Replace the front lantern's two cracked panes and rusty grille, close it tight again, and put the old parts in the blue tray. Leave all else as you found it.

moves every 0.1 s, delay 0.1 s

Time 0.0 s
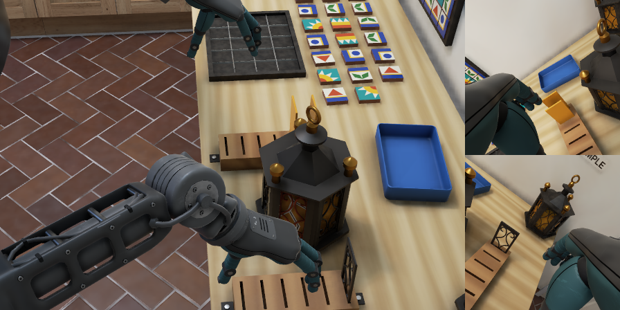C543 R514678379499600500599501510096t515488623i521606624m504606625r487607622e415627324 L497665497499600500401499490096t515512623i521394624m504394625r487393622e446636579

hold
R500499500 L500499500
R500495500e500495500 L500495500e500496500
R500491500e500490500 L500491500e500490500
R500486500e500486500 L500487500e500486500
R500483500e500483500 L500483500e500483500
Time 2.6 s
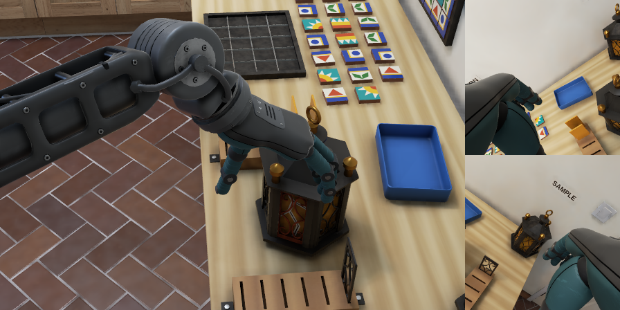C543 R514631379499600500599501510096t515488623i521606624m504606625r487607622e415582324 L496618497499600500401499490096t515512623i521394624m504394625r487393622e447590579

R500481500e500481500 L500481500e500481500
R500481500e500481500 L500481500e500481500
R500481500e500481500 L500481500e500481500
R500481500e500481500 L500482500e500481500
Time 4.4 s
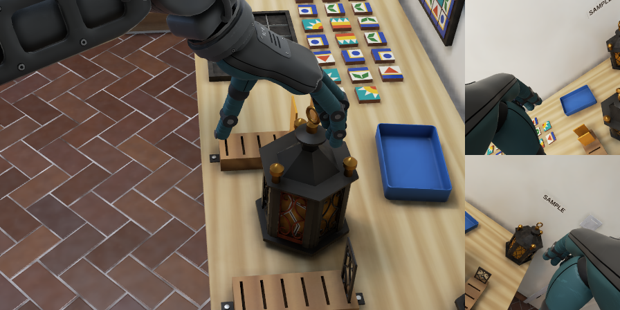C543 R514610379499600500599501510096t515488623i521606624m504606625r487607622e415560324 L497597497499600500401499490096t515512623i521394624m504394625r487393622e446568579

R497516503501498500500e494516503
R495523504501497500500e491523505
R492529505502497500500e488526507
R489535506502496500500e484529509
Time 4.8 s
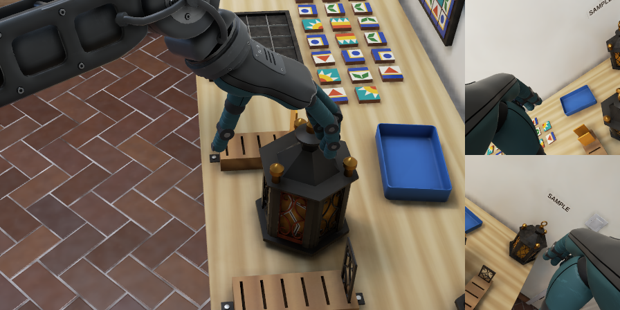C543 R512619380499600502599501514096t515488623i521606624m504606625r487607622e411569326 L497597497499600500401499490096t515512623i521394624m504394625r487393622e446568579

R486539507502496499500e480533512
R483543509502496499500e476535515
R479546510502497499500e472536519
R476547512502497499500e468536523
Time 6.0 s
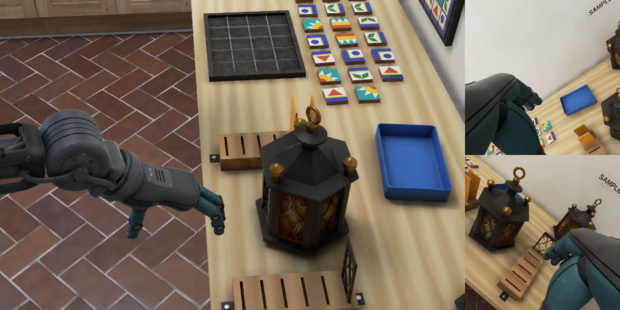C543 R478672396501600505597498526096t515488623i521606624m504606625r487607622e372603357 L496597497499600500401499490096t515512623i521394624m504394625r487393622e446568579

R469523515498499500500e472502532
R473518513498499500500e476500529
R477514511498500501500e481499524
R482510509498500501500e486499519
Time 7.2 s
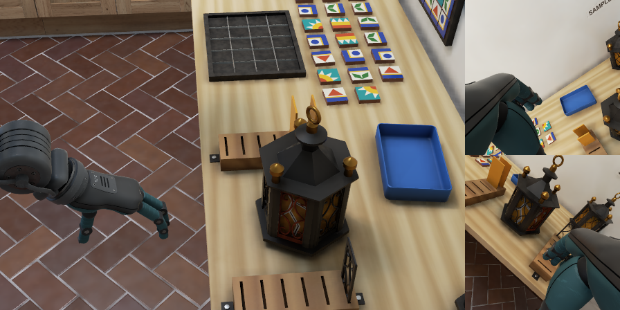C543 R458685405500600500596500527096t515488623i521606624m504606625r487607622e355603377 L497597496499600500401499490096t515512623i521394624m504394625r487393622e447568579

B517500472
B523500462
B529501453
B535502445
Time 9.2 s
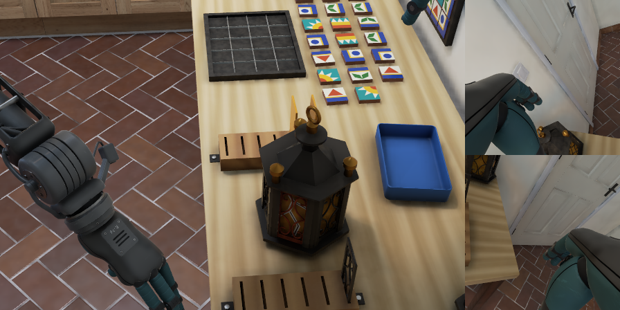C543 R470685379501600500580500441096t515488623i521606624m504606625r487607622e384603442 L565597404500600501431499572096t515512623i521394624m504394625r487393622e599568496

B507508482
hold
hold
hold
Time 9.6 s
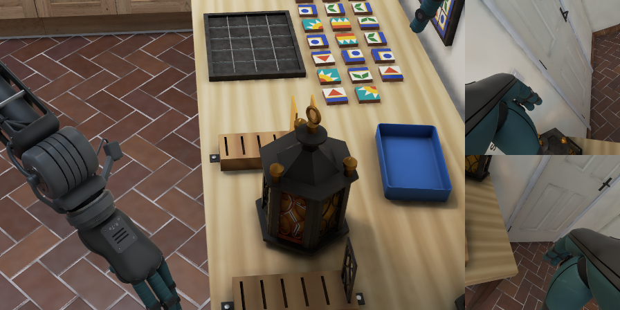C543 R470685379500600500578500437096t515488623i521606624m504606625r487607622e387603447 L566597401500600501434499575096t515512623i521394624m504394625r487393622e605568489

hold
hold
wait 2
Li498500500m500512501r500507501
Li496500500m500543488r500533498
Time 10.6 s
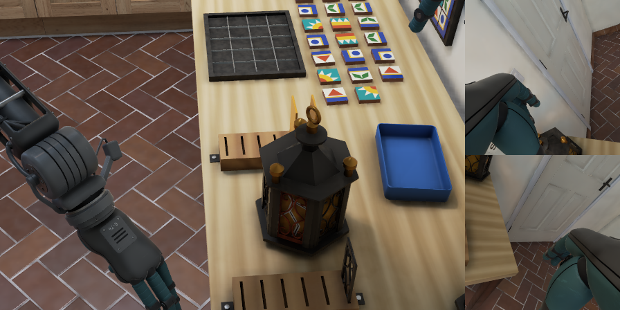C543 R470685379500600500578500437096t515488623i521606624m504606625r487607622e387603447 L566597401500600501434499575072t515512623i516396624m505454586r490458586e605568489

Lm500502493
Lm500501495r500500495
L499502501500503500500t500490501i500510501m500500497
L497505503500508500500t500488501i500511501
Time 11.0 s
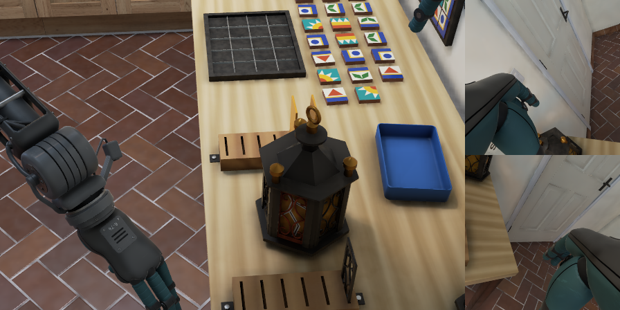C543 R470685379500600500578500437096t515488623i521606624m504606625r487607622e387603447 L566597401500600501435499576068t515510624i515397625m506457575r490460567e605568490

L494509505500513500500t500486501i500513501
L493512506500516500500t500488500i500513500
L492513507500518500500t500487500i500513500
L492514508500519500500t500488500i500511500
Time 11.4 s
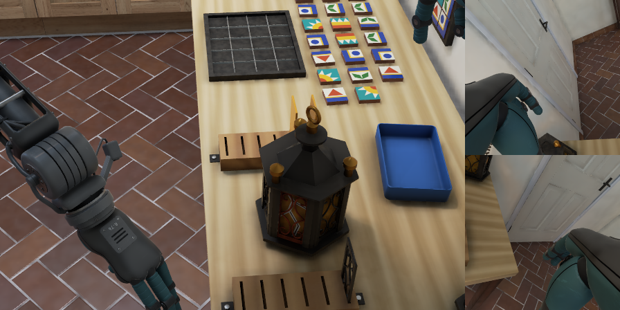C543 R470685379500600500578500437096t515488623i521606624m504606625r487607622e387603447 L563602403500600501454499589041t515493624i515416625m506456574r490460566e606569497

L492514507500520500500t500485499i500514499m500500499r500500499
L492513507500519500500t500499500i500503500m500500499r501500500
L492513507500519500500t501491499i501511499r500500499
L492514508500519500500t500503500i500496500m500500501r500500501
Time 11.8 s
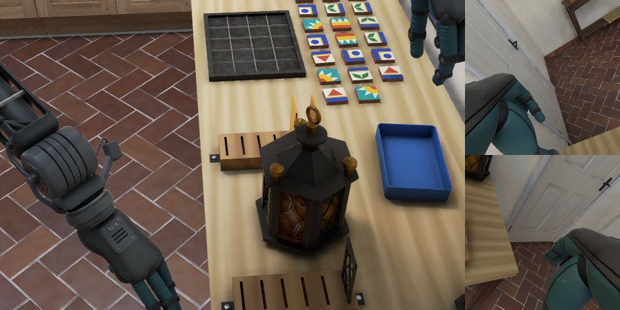C543 R470685379500600500578500437096t515488623i521606624m504606625r487607622e387603447 L559608406501600501482499598027t515483624i516426625m506456574r490460566e606569505

L492514508500519500500
L492513507500519501500e501495513
L493513507500519501500
L493513507500519500500
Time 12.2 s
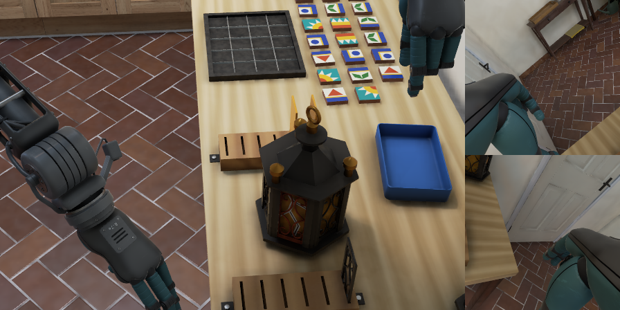C543 R470685379500600500578500437096t515488623i521606624m504606625r487607622e387603447 L556613409500600501507499600030t515484624i515422625m506456575r490460566e606568510

L492514507500519500500
L492514507500519500500
L492513507500519500500
L492513507500519500500
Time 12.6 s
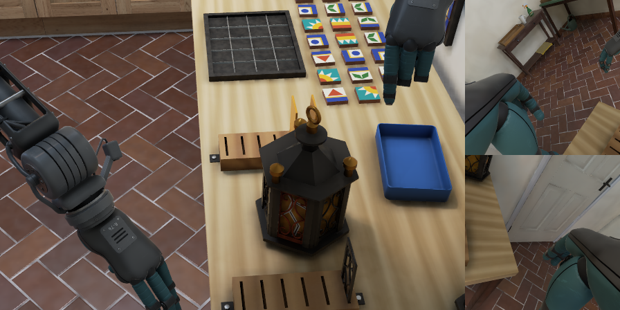C543 R470685379500600500578500437096t515488623i521606624m504606625r487607622e387603447 L553619412501600501535499594030t515485624i515422625m506456575r490460566e606568513

L492514507500519500500
L493514507500519500500
L492513508500520500500
L492513508500519500500
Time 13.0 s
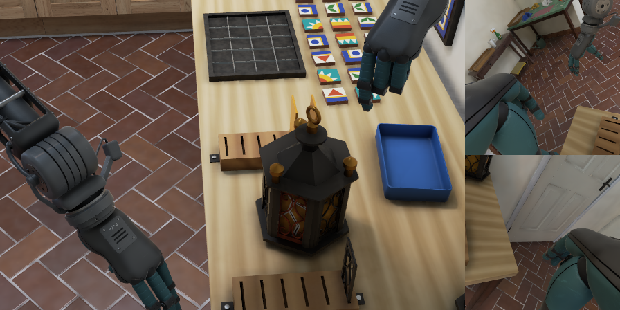C543 R470685379500600500578500437096t515488623i521606624m504606625r487607622e387603447 L549626416501600500564499577030t515485624i515422625m506456575r490460566e606568513

L491513507500519500500
L492514507500519500500
L492514507500519500500
L492514507500519500500
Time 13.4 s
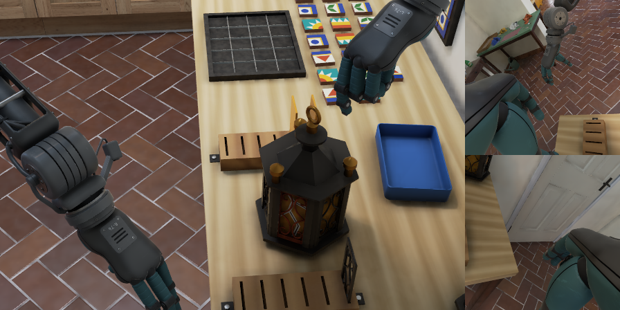C543 R470685379500600500578500437096t515488623i521606624m504606625r487607622e387603447 L546631419500600500581500559030t515485624i515422625m506456575r490460566e605570511

L492513507500520500500e500503488
L492513507500520500500
L492513507500519500500
L492514507500519500500
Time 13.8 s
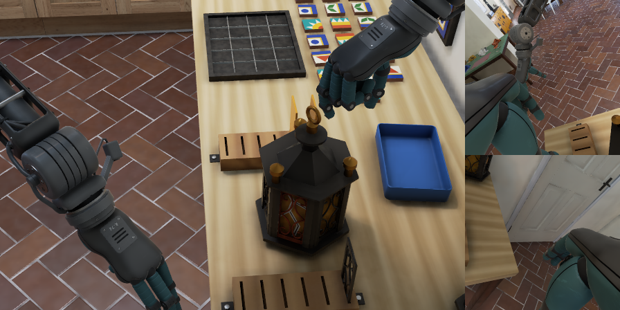C543 R470685379500600500578500437096t515488623i521606624m504606625r487607622e387603447 L542637422500600500595500530030t515485624i515422625m506456575r490460566e605573505

L492513507500519499500
L492513507500519499500
L492514507500519500500
L492514507501519500500
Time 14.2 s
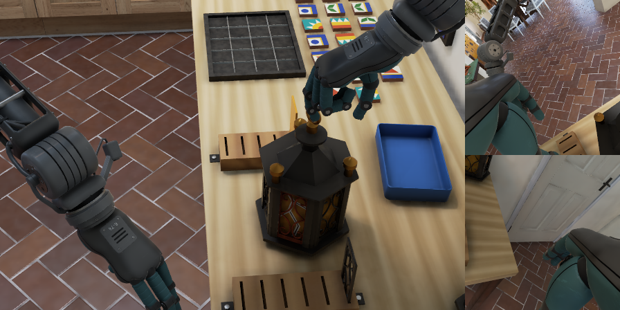C543 R470685379500600500578500437096t515488623i521606624m504606625r487607622e387603447 L539642425500600499600500505030t515485624i515422625m506456575r490460566e604575500

L492513507501519500500
L492513507500519500500
L492513507500519500500
L492513507500519499500e495504483
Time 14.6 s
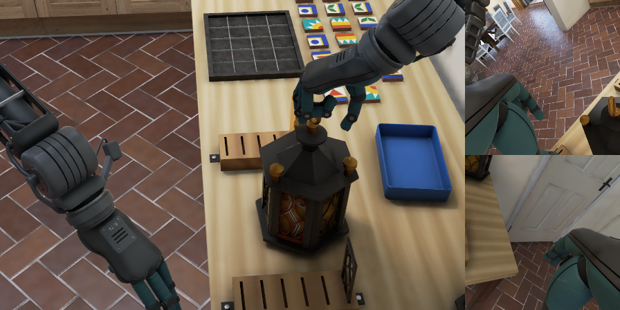C543 R470685379500600500578500437096t515488623i521606624m504606625r487607622e387603447 L535648428500600500597500476030t515485624i515422625m506456575r490460566e601579494

L492514507500519499500e494503483
L492513507500519500500e493504483
L492513507500519500500
L492513507500519500500
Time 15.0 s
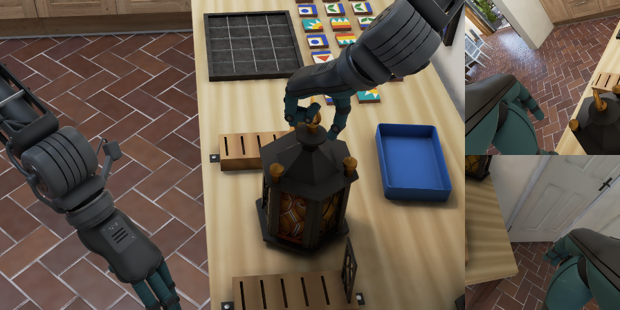C543 R470685379500600500578500437096t515488623i521606624m504606625r487607622e387603447 L531655432500600500584500446030t515485624i515422625m506456575r490460566e598582485

L492513507500519500500
L492514507500519500500
L492514507500519499500
L492514507500519499500
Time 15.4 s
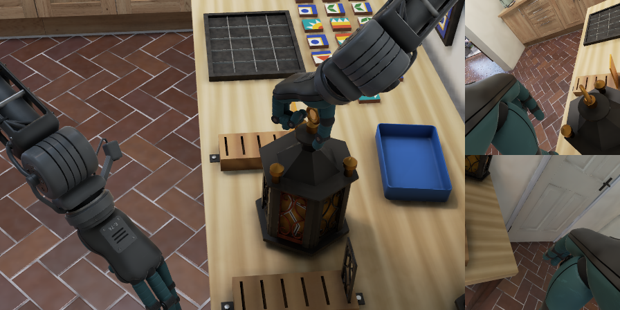C543 R470685379500600500578500437096t515488623i521606624m504606625r487607622e387603447 L528661435500600500565500424030t515485624i515422625m506456575r490460566e594585478

L492514507500519500500
L492513507500519500500
L492513507500519500500
L492514507500519499500
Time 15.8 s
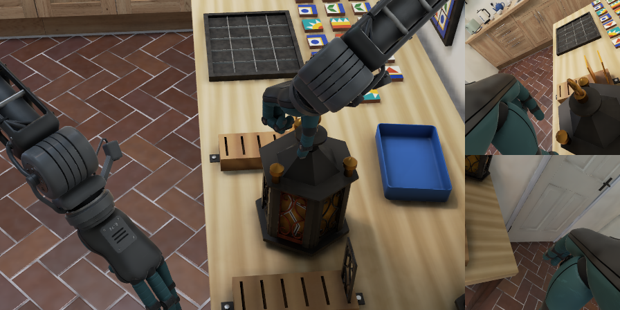C543 R470685379500600500578500437096t515488623i521606624m504606625r487607622e387603447 L525666437500600500544500410030t515485624i515422625m506456575r490460566e590586473

L493515507500519499500e488503483
L493514506500519500500
L494514505500519500500
L493515505500519500500
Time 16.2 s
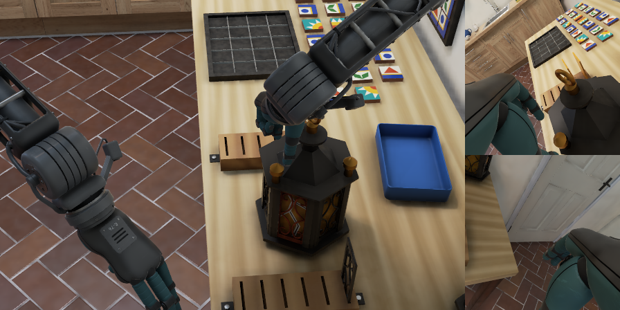C543 R470685379500600500578500437096t515488623i521606624m504606625r487607622e387603447 L522672440500600500517500401030t515485624i515422625m506456575r490460566e585588467

L495515504501516500500
L498514502500509500500
L500511501500503500500
hold
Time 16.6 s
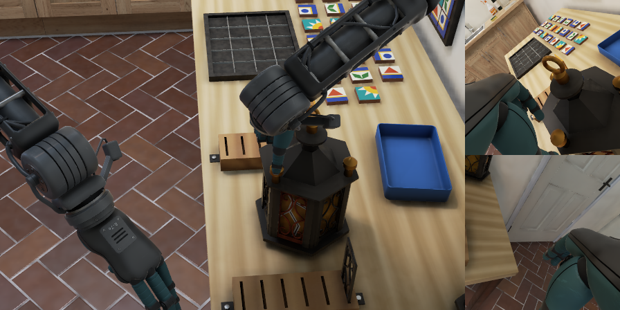C543 R470685379500600500578500437096t515488623i521606624m504606625r487607622e387603447 L520679442500600500497500400030t515485624i515422625m506456575r490460566e579591462

L500501500
hold
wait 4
L501508502t500495500i500504500
L502517504
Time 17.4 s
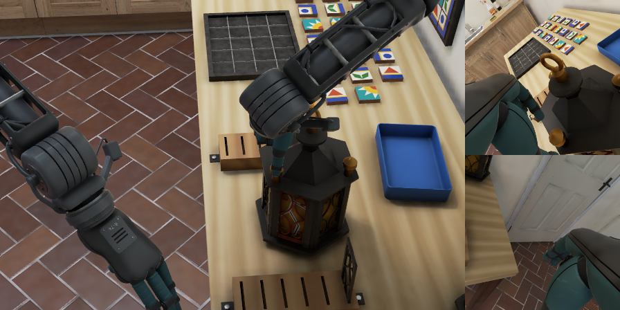C543 R470685379500600500578500437096t515488623i521606624m504606625r487607622e387603447 L520679442500600500498500400030t515485624i515422625m506456575r490460566e579592463

L502520504t500495500i500504500
L501518502t500496500i500504500
L500511500t500497500
Lt500497500i500503500
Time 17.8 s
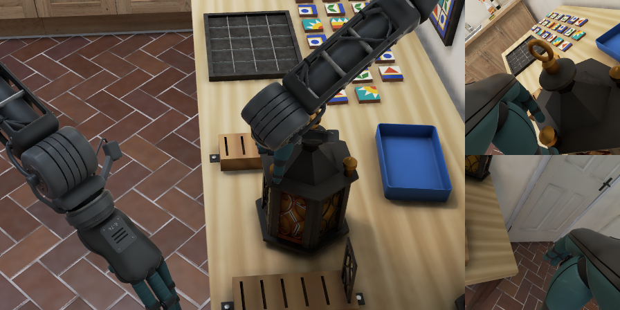C543 R470685379500600500578500437096t515488623i521606624m504606625r487607622e387603447 L521687443500600500498500400023t515479624i516427625m506456575r490460566e577594463

Lt500497500i500503500
Lt499497500
Lt499497500i499503500
Lt500497500
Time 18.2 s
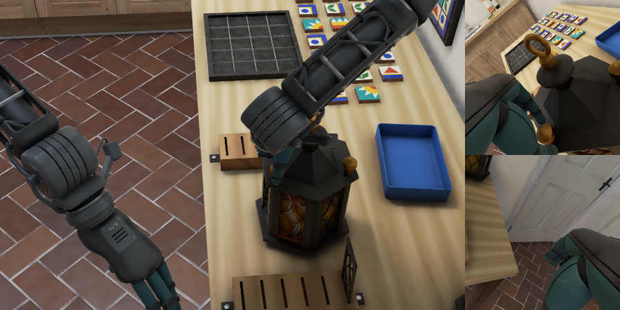C543 R470685379500600500578500437096t515488623i521606624m504606625r487607622e387603447 L521688443500600500497500400017t515476624i516430625m506456575r490460566e577595463

Lt500496500i499503500
Li500503500
Lt500502500i500504500
Li500504500
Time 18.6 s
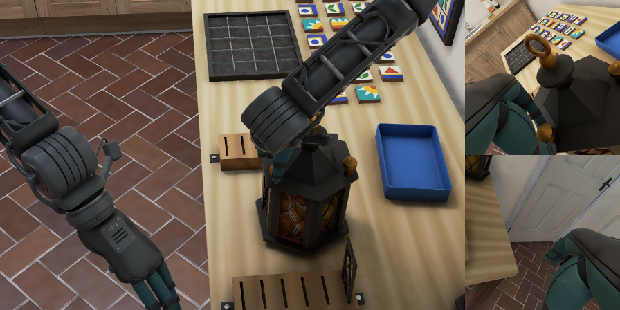C543 R470685379500600500578500437096t515488623i521606624m504606625r487607622e387603447 L521688443500600500498500400012t515473624i515433625m506457575r490460566e577595463

Li500504500
L500500500500498499500i500502500
L500500500500486500500t501490498i501508498m500500499r500500499
L500500500499472500500t502481495i503516494m500500497r500500497
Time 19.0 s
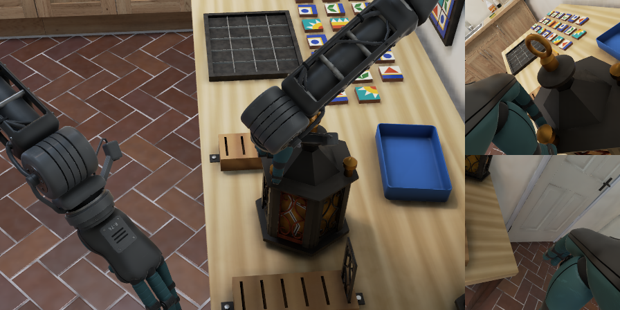C543 R469685379500600500578500437096t515488623i521606624m504606625r487607622e387603447 L521688443500600500506500400012t515473624i515436625m506457574r490460566e577595465

L502500500499461500500t502475492i504523491e517502526
L501500500500456501500t504476492m500500497r500500497
L501500500500454501500t505476492m500500497r500500497
L501500500500454500500i504522491m500500497r500500497
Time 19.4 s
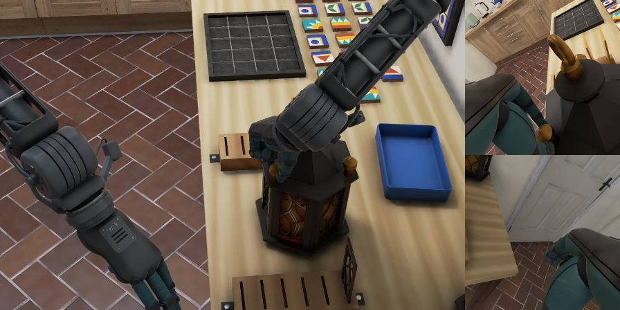C543 R470685379500600500578500437096t515488623i521606624m504606625r487607622e387603447 L521688443500600500556500417009t513471624i515438625m506456571r490460563e583596474

L502500500500458500500m500500497r500500497
L502500500500464501500m500500497r500500497
L502500501500479501500e507497520
L502500501500492500500m500500497r500499497
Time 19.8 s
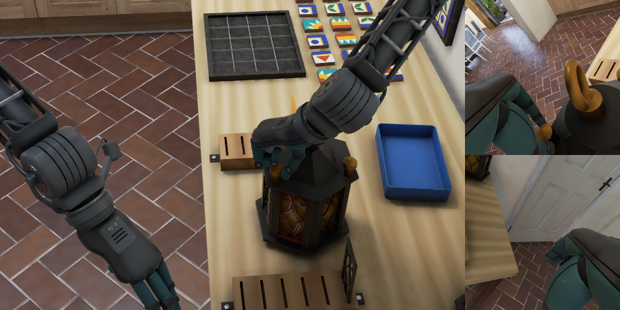C543 R470685379500600500578500437096t515488623i521606624m504606625r487607622e387603447 L521688443500600500593500462009t513471624i515437625m507456567r490460559e588597492

hold
Lt506477492m500500497
Lm500499498r500499499
hold
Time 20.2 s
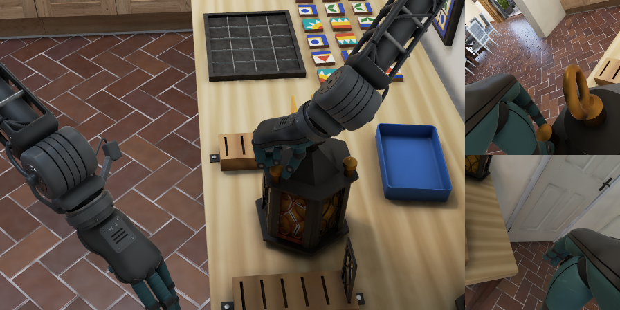C543 R469685379500600500578500437096t515488623i521606624m504606625r487607622e387603447 L521688443500600500593500464009t513471624i515437625m507456564r490459557e589596492

Lt505482495i503517494
Lt501494499i501506499
Lt500501500i500499500m500501501r500501501
Lt500503500i500497500
L501500501500503500500t500505500i500496500
L500500501500513500500t501507500i500494500m500500502r500501504
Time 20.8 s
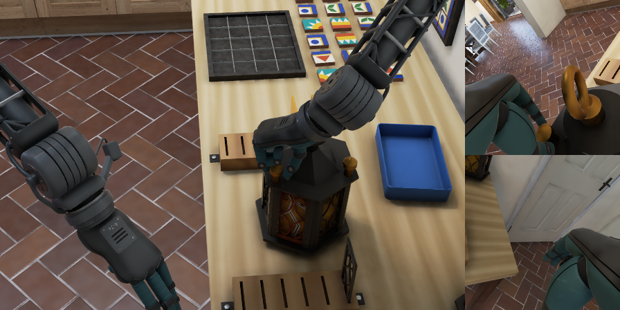C543 R470685379500600500578500437096t515488623i521606624m504606625r487607622e387603447 L521688443500600500593500463013t513473624i515434625m507456564r490459557e589596492

L499500500500524500500i500494500m500500506r500501506
L499500499500532500500i500497500m500501507r500501506
L499500499500536499500t501501500i500499500m500500506r500500505
L500500500500535499500t501500501m500500504
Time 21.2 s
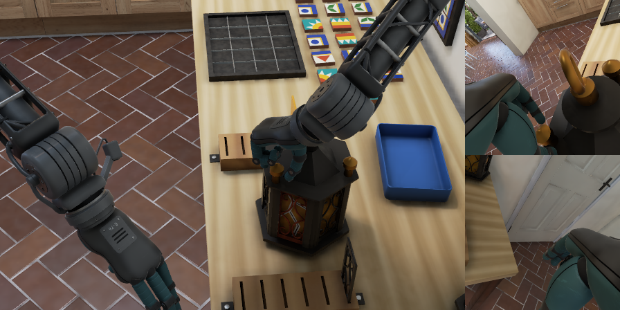C543 R470685379500600500578500437096t515488623i521606624m504606625r487607622e387603447 L521688443500600500577500437021t514479624i515428625m507457569r490460562e586597484

L500500500500529500500r500500502
L500500500500517500500m500500502r500500501
L500500500
hold
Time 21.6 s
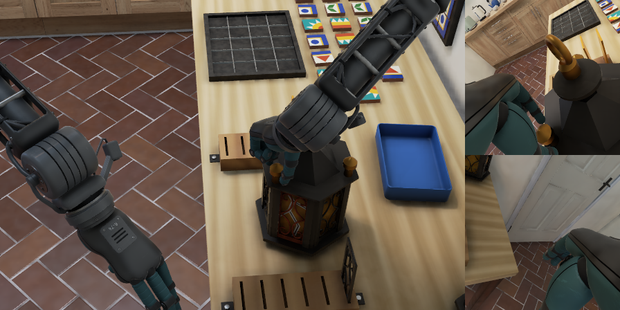C543 R470685379500600500578500437096t515488623i521606624m504606625r487607622e387603447 L521688443500600500545500411021t515479625i515428625m507457574r490460566e582596474

hold
hold
L507499501
L514498501e509493502
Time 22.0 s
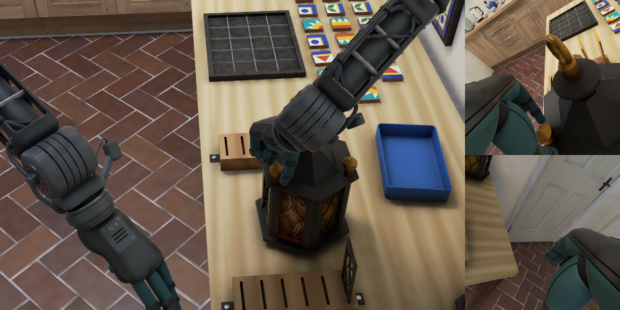C543 R470685379500600500578500437096t515488623i521606624m504606625r487607622e387603447 L521688443500600500545500411021t515479625i515428625m507457574r490460566e582596474

L516498494
L512499486
L498500487
L485500492
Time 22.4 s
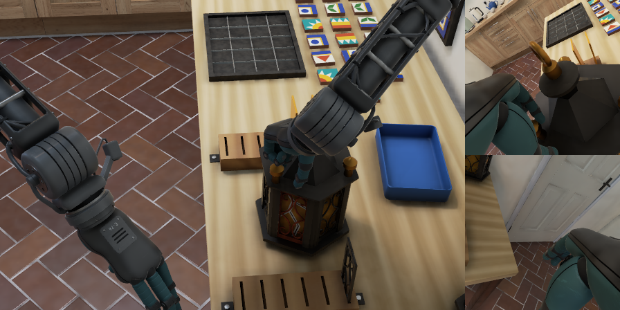C543 R470685379500600500578500437096t515488623i521606624m504606625r487607622e387603447 L527687440500600500545500411022t515479625i515426625m507457574r490460566e584594473

L479500489
L476500485
L482499495i498510499
L493499514i499508500
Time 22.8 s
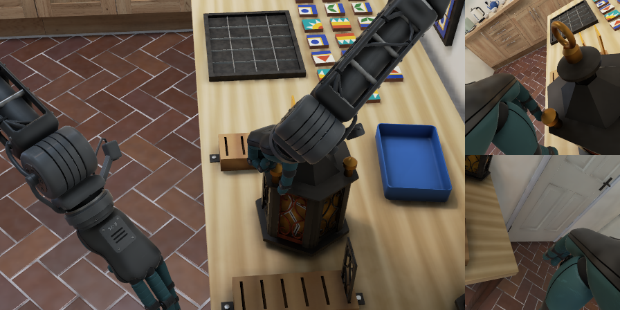C543 R469685379500600500578500437096t515488623i521606624m504606625r487607622e387603447 L519687436500600500545500411023t515479625i515425625m507457574r490460566e580596469

L510501522i500502500
L523500514i500499500
L525500499
L515500488
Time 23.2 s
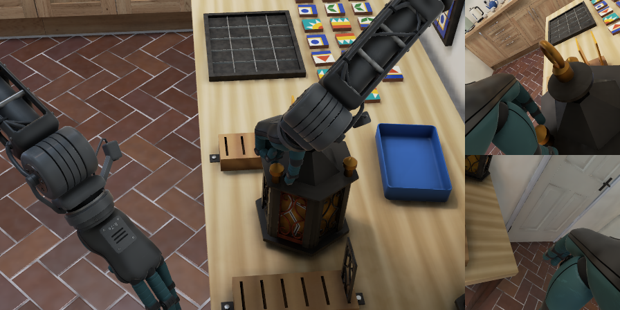C543 R470685379500600500578500437096t515488623i521606624m504606625r487607622e387603447 L525687443500600500545500411021t515479625i515429625m507457574r490460566e583595474

L498500487
L485500492
L478499489e488503485
L476499485
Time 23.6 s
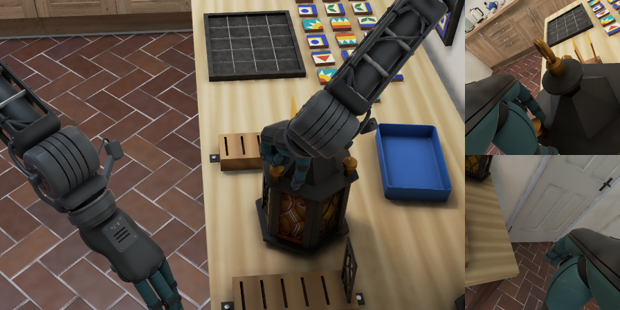C543 R470685380501600500578500437096t515488623i521606624m504606625r487607622e387603447 L524687440501600501545501411024t515479625i516422626m507457574r490460566e582595473

L483499495i499509499
L494500515i500508499
L509501522i500502500
L523500514i500499500
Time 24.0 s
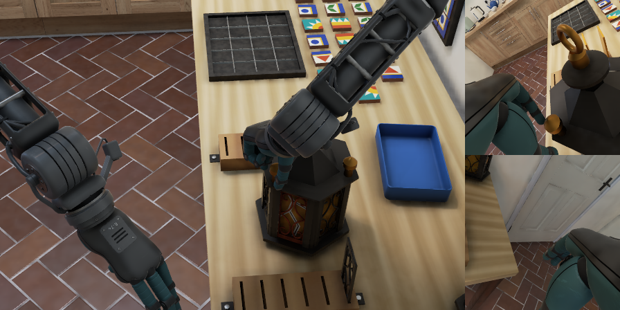C543 R470685379500600500578500437096t515488623i521606624m504606625r487607622e387603447 L519687441500600500545500411020t515479625i515430625m507457574r490460566e580596470

L525499499
L515500488
L498500487
L485500492
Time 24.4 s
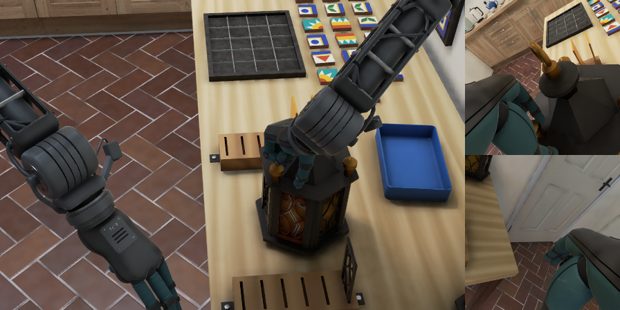C543 R470685379500600500578500437096t515488623i521606624m504606625r487607622e387603447 L527687440500600500545500411022t515479625i516426625m507457574r490460566e584595473

L478500489
L476499485i498503500
L482499495i498509500e493501493
L493500515i500508500e503499504
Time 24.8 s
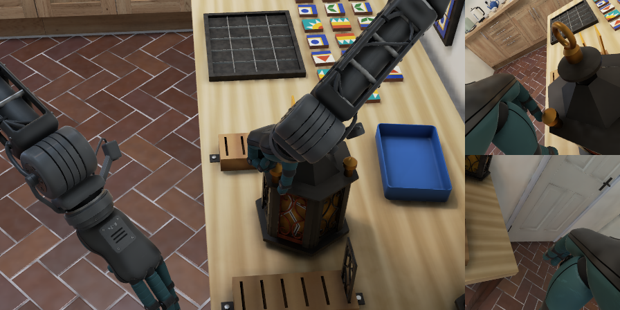C543 R469685379500600500578500437096t515488623i521606624m504606625r487607622e387603447 L519687437500600500545500411022t515479625i515427626m507457574r490460566e579596469

L509501522i500502500
L523500514i500499500
L525499499
L515500488i500499500
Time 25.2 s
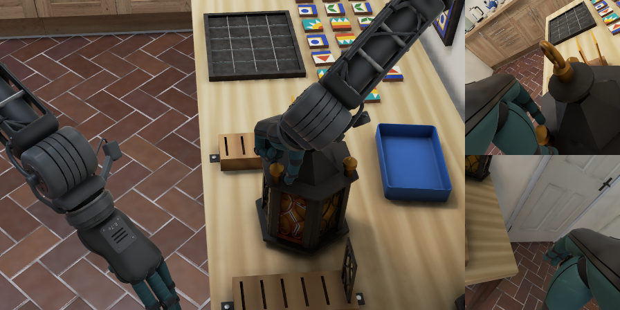C543 R470685379500600500578500437096t515488623i521606624m504606625r487607622e387603447 L526687442500600500545500411021t515479625i515428626m507457574r490460566e584594474

L498500487
L485500492
L479500489
L476499485i498504499
